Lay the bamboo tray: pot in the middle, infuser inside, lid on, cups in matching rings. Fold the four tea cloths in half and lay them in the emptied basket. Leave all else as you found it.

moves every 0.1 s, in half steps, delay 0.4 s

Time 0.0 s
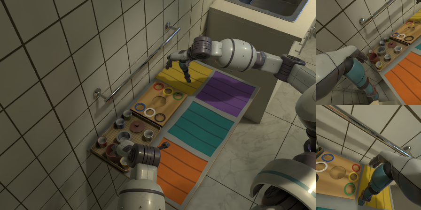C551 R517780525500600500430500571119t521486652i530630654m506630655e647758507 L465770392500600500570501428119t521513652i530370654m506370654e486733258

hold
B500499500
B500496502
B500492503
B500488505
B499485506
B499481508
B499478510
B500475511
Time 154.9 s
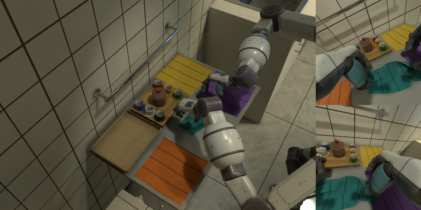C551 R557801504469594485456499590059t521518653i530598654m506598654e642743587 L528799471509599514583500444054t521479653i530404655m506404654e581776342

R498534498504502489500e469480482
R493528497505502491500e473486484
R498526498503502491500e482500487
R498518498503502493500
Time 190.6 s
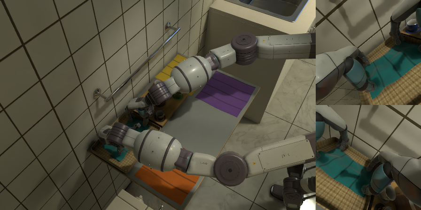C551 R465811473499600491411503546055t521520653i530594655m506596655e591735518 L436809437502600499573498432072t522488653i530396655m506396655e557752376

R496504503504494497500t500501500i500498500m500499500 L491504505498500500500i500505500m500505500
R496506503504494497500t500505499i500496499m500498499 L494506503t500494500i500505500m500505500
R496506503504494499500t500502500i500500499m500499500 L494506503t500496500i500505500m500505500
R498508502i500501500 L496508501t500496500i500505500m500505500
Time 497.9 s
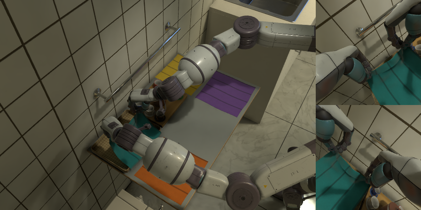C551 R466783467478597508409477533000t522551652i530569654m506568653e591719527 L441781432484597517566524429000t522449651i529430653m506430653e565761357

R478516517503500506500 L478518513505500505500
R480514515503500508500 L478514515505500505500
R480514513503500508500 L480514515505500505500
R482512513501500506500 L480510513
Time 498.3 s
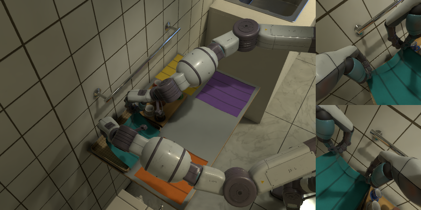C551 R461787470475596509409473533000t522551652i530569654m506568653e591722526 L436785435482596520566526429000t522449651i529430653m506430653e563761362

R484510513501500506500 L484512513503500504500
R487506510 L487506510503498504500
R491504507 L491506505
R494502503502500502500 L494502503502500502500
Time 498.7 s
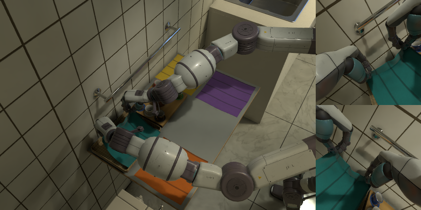C551 R457790473471595511411469532000t521551652i530569654m506568653e591724524 L431788438479595523564531430000t522449651i529430653m506430653e562761368

hold
R498502500500500502500
hold
R500500502
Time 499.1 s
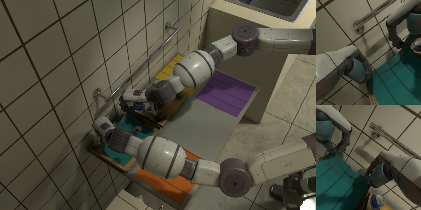C551 R454791475469594511411467532000t521551652i530569654m506568653e591726522 L428790440478594525564533431000t522449651i529430653m506430653e561761371

hold
hold
hold
R500504500 L500504500
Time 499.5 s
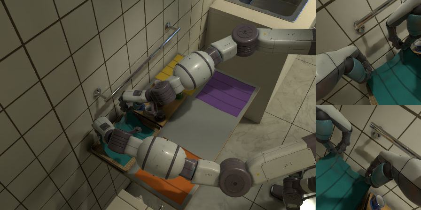C551 R454791475468594512412466532000t521551652i530569654m506568653e591726522 L428790440477594525564534431000t522449651i529430653m506430653e561761372

R500510500500500498500 L498510502498500500500
R500518500 L498516502
R498522500497500496500 L498520500498500498500
R500526500497500496500 L500524498
R502522498497500496500 L502522500495500497500
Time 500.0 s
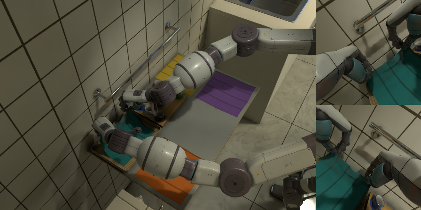C551 R454792475468594512412466532000t521551652i530569654m506568653e591726522 L428790440477594525564534431000t522449651i529430653m506430653e561761372

R507516495497500492500 L507518495493500495500
R513508490496500488500 L513510492491500493500
R518504487496500486500 L518506487489498492500
R520502485496500488500 L518502487488498490500
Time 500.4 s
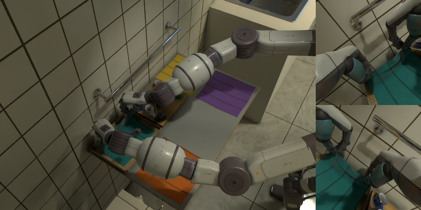C551 R454797475471595510411469532000t521551652i530569654m506568653e591728521 L428795440478595524565532431000t522449651i529430653m506430653e561761373

R520502485496500488500 L518502487491500491500
R520504487494500487500 L519504489491502491500
R518504487494500489500 L519506489491500491500
R518504487496500488500 L517502489493500491500
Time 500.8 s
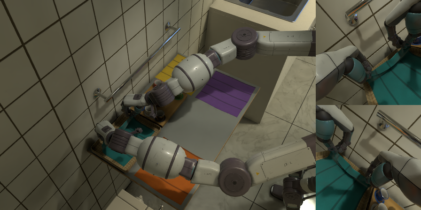C551 R457799473478597508409477533000t521551652i530569654m506568653e590729520 L431797438483597516567523429000t522449651i529430653m506430653e561761372

R520506485496500488500 L518506487493500491500
R518506485496500488500 L518506487491500491500
R518508487496500488500 L518508487491500491500
R518508487497500490500 L519508489493500493500
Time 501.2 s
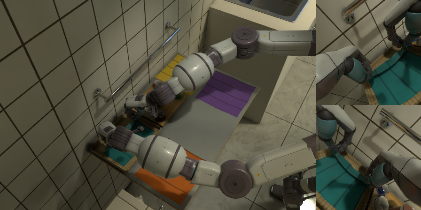C551 R462800470486599504407486534000t521551652i530569654m506568653e590728520 L436798436490599510568514428000t522449651i529430653m506430653e561760370

R518510487497500490500 L519510489493500493500
R518510487497500490500 L517512489493500493500
R516512487497500490500 L514510488493500493500
R516512487497500490500 L516512487493500493500
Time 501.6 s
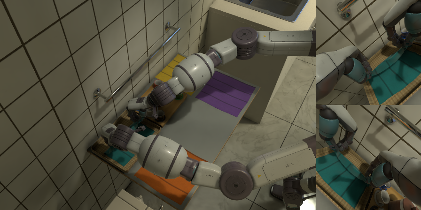C551 R466801467494600502406493534000t521551652i530569654m506568653e590728519 L439799433495600504568507427000t522449651i529430653m506430653e561759368

R518514487497500490500 L517512489493500493500
R518514487497500490500 L517512489493500493500
R517514489497500492500 L517512489495502495500
R515512490497500494500 L515512492495502495500
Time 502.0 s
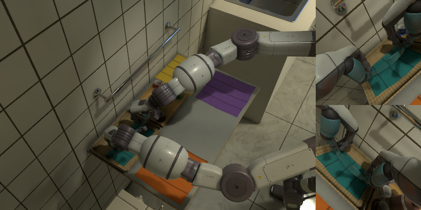C551 R470804464501600500406501534000t521551652i530569654m506568653e590729519 L444802430500600499569499427000t522449651i529430653m506430653e562760366

R513510492499500494500e502512498 L513510492
R509508493499500496500 L509508495497500496500e502496490
R505506495 L507508495
R504502497500500498500 L503502495
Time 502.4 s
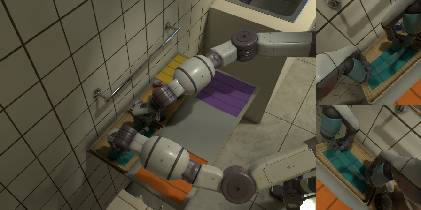C551 R474807461507600497406508534000t521551652i530569654m506568653e590730518 L448805427505600494568493427000t522449651i529430653m506430653e563760364

R502502500 L502502498
hold
hold
hold
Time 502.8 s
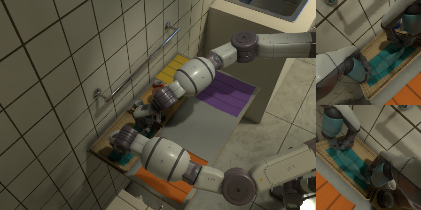C551 R476808460510599497407510534000t521551652i530569654m506568653e591732518 L450806426507600493568490427000t522449651i529430653m506430653e563760362

hold
R498496500500500502500 L498496502
R494490503501500506500 L494490503502498502500
R489484508501500508500 L491484505505498505500
R486480512503500510500 L487480508507500507500
R484476513504500512500 L486478512509500509500
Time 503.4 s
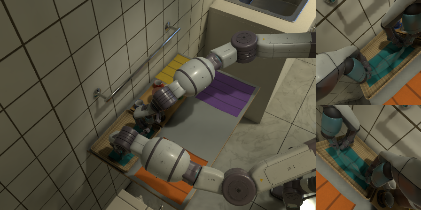C551 R476808460510599497407511534000t521551652i530569654m506568653e590732518 L450806426507599493568490427000t522449651i529430653m506430653e563760362

R482478513504500512500 L482478513509500509500
R480480513504500512500 L482480513509500509500
R478482513504500512500 L480480515509500509500
R478482515504500512500 L480484513507500507500
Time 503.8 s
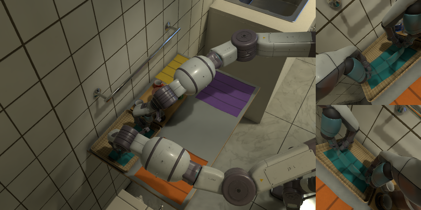C551 R474806461506600497406507534000t521551652i530569654m506568653e591731519 L448804427504600495569493427000t522449651i529430653m506430653e563760362

R478482515506500511500 L478482513507500507500
R480482515506500511500 L478480515509500509500
R480482515504500512500 L478482515509500509500
R478484517504500512500 L480486513509500509500
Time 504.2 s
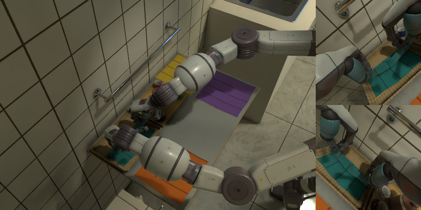C551 R469801464496600501406496534000t521551652i530569654m506568653e591728521 L443799431497600503569504427000t522449651i529430653m506430653e563760363

R476486518504500512500 L478486513509500509500
R476490516504500514500 L478490513510500511500
R476492516504500514500 L476494516510500511500
R476494518506500513500 L476496518510500511500
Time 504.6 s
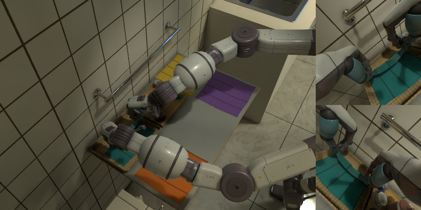C551 R464797468488599504407488534000t521551652i530569654m506568653e591727522 L438795434492599509568512428000t522449651i529430653m506430653e562759366

R474496518506500513500 L476494518510500511500
R476500518504500514500 L478500513509498509500
R480508515504500512500 L481508511509498509500
R485518510503500508500 L487518508
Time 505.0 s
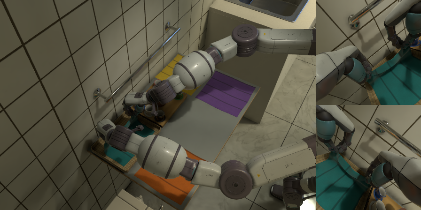C551 R459794471479598507408478533000t521551652i530569654m506568653e590726522 L433793437485598516567522429000t522449651i529430653m506430653e561760369

R491528505 L493528505
R496530503 L494530503
R498530502 L498530502
R500526502 L500526502
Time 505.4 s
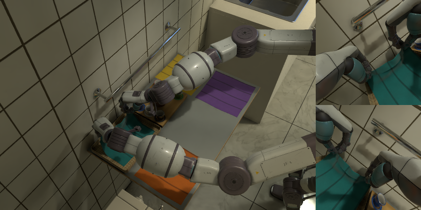C551 R453794475471595510411469532000t521551652i530569654m506568653e590727521 L428792441479595522565531431000t522449651i529430653m506430653e561760373

R500520500 L500520500
R500512500 L500512498
R500508500 L500506498
L500504500
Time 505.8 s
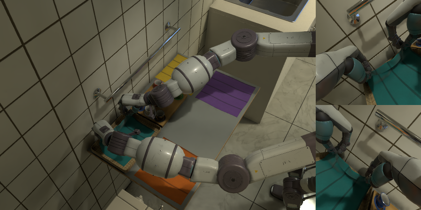C551 R452800476469595511411468532000t521551652i530569654m506568653e590731519 L427799441478595523565532431000t522449651i529430653m506430653e561762376

hold
hold
hold
R504500497500500498500 L504498497498500498500
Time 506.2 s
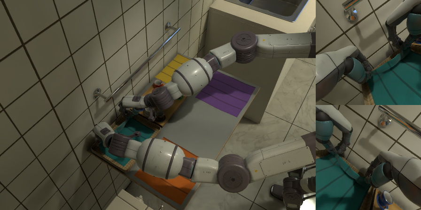C551 R452803476469595511411468532000t521551652i530569654m506568653e591733518 L427802441478595523565532431000t522449651i529430653m506430653e561763377

R507498495497500494500 L507498495497502496500
R513498490497500490500 L511498492495502495500
R516498487496500488500 L515498490491500491500
R518498485496500486500 L516496487490500489500
R518498487494500487500 L518496487490502489500
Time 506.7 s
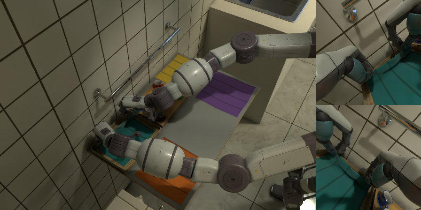C551 R452804476470595511411468532000t521551652i530569654m506568653e591733518 L427802441478595522565531431000t522449651i529430653m506430653e561763376

R520500485494500485500 L519500489488502490500
R520502487496500484500 L519502489488500490500
R518502485496500484500 L519502489488500490500
R518504485494500485500 L518504487488500488500
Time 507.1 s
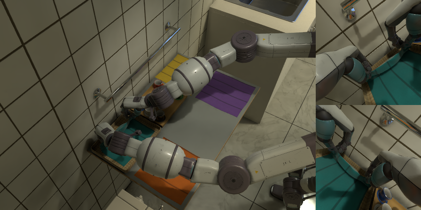C551 R456803473477597508409476533000t521551652i530569654m506568653e590731518 L430801439484597517567524429000t522449651i529430653m506430653e561761374

R520504485494500485500 L518504487488500488500
R520504487494500485500 L518504487488500490500
R518504485494500485500 L519502489488500490500e495484495
R518506485494500485500 L519504489488500488500
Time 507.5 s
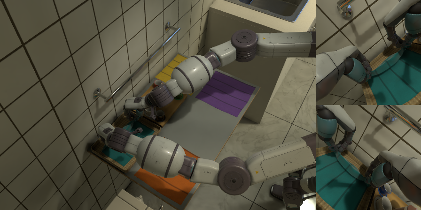C551 R460804470488599505407487534000t521551652i530569654m506568653e590730517 L435802436491599509568513427000t522449651i529430653m506430653e560760373

R518506487496500484500 L516504487488500488500
R518508487496500484500 L519510489488500490500
R516506487494500487500 L517508489491500491500
R514508488494500489500 L517510489491500491500
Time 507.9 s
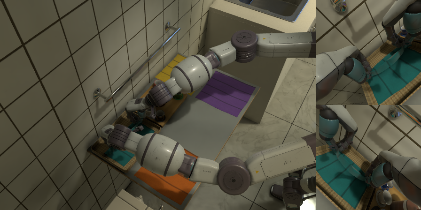C551 R465805467499600500406499534000t521551652i530569654m506568653e590730516 L439803433499600501568501427000t522449651i529430653m506430653e560757372

R513506490497500490500 L513508490493500493500
R511506492499500492500 L509506495495500495500
R507504495499500494500 L507504495495500497500
R504502497499500496500 L506504497495500497500
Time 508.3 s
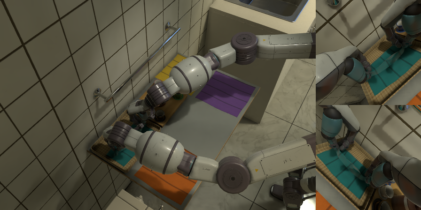C551 R469806464510599496406510534000t521551652i530569654m506568653e589731514 L443805430507599493568490427000t522449651i529430653m506430653e559756372

hold
hold
hold
R502504500 L500502500
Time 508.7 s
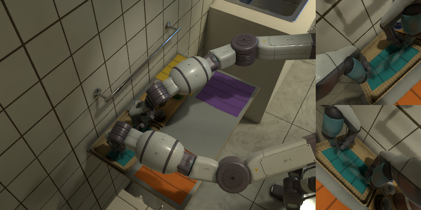C551 R472807462516599494407516533000t521551652i530569654m506568653e589731512 L446806429511599488567484428000t522449651i529430653m506430653e559755372

R502506500500500502500 L500504500502500502500
R500508500 L500508500
R500510500501500504500 L498508500505500503500
R500512500501500506500 L498510500505500503500
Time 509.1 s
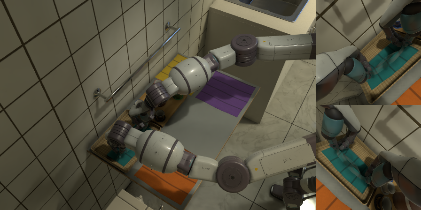C551 R472807462516599494407517534000t521551652i530569654m506568653e589731511 L446806428512598487567482428000t522449651i529430653m506430653e559755372

R500512502503500506500 L498512500505500505500
R498510502503500508500 L496510503507500505500
R497508505503500508500 L494508501507500505500
R495508505503500508500 L492508503507500507500
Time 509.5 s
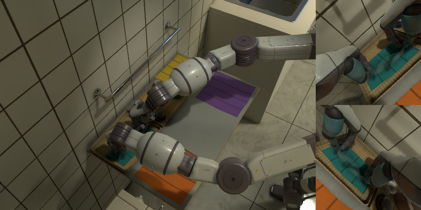C551 R472809462514599495407515534000t521551652i530569654m506568653e589732512 L446808429510599490568486428000t522449651i529430653m506430653e559756371

R494508503503500510500 L495510505507500507500
R495510505503500510500 L496510503507500507500
R495510505503500508500 L496508503507500505500
R496508503501500506500 L496508503505500505500
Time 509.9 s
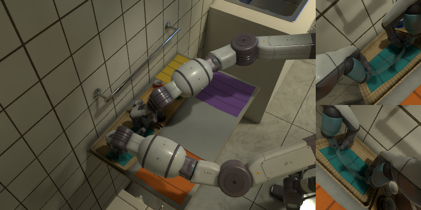C551 R472811463509600497406509534000t521551652i530569654m506568653e590733514 L445810429506600494568491427000t522449651i529430653m506430653e561759370

R498506500501500506500 L498508502503500504500
R498504502 L498506502503500504500
hold
L500506500
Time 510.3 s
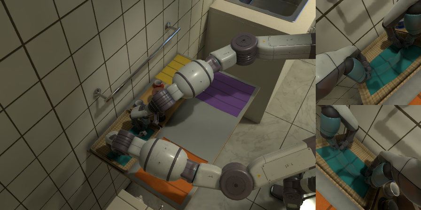C551 R470813464503600499406503534000t521551652i530569654m506568653e590734516 L444811430502600499568498427000t522449651i529430653m506430653e562762368

hold
hold
hold
R500502500
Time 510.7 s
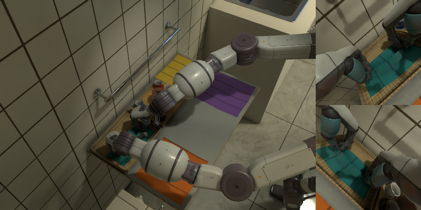C551 R470814464500600499406501534000t521551652i530569654m506568653e591735517 L443812431500600500568500427000t522449651i529430653m506430653e563763368

R500504500
L500504498
R498504500
R498504500
L500504500
R500500500t501507498i500493498m500499500 Lt501495499i500505499
R502498498t501501500i500498499m500502501 L502504500t500501500i500502499m500499500
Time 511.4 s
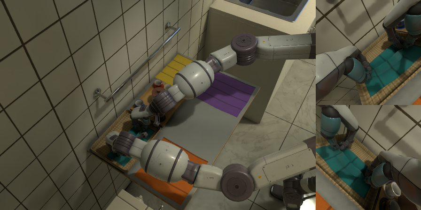C551 R470815464500600499406501534000t521551652i530569654m506568653e591735517 L443812430500600500568500427000t522449651i529430653m506430653e563763368

R504496497t500494501i500503500m500505501 L504504497t500508502i500496501m500495501
R504496497t500490501i500506500m500507501 L504504497t500510502i500495501m500494501
R504498497t500491501i500505501m500504501 L504502497t500510502i500494501
R504500497t500493501i500506501m500504501 L504500497i500495501m500496501
R504500497i500503500 L503502495i500497500
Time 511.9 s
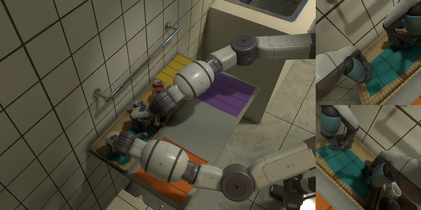C551 R470815464500600499406501534000t521551652i530569654m506568653e591735516 L443812430500600500568500427000t522450651i530430654m506430653e563763367

R504500497t500496500i500504500m500504500 L504504497t500503500i500497500m500497500
L504504497i500498500
R502500500t500498500 L502504498m500498500
L500504498
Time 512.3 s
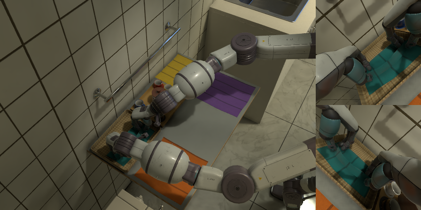C551 R471814463500600499406501534013t521541653i530574655m506575655e591734517 L444812430500600500568500427015t521460653i530424655m506424654e564764366

L500504500
hold
hold
hold
